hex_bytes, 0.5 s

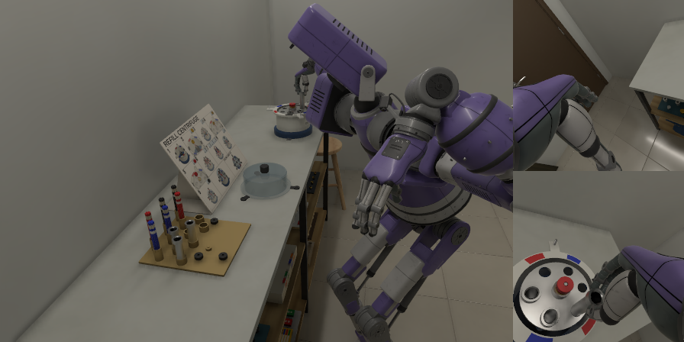R 186 533 1874, 0 100 0, -56 0 83, 22, tips 15 27 124, 24 64 125, 6 64 125, -10 42 56. L 191 391 585, 0 100 0, 75 0 66, 96, tips 15 12 123, 21 -106 124, 4 -106 125, -13 -107 122. Base. Camera 731, -3 45 89, 100 7 0

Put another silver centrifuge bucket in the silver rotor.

80880287D8097EE80EEB680B80D7FF80080080080080080080080C801800800800800800800000800800800800800800800800800800800800800800800
